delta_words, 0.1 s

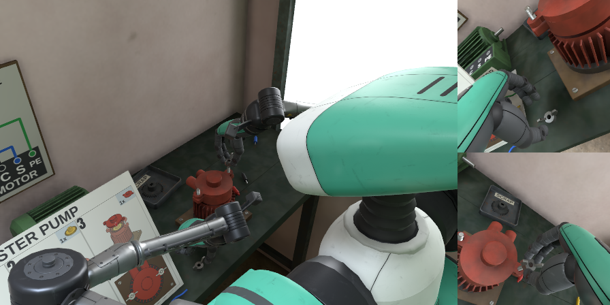R 13 621 773, 0 100 0, -71 0 71, 11, tips 15 33 124, 24 60 126, 6 60 125, -10 43 56, -22 41 51. L -57 745 577, 0 100 1, 79 1 -62, 40, tips 15 -19 124, 24 -74 125, 6 -74 125, -10 -40 67, -21 -39 60. Base. Camera 1584, 1 61 79, 100 -2 0

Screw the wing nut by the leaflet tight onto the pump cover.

R down 4 near 1 close 11t502515495i497492497m500493497r500500500l500500500 L down 8 near 1 ccw 1 close 4t500496500i500502500m500504500r500500500l500500500 B500500500
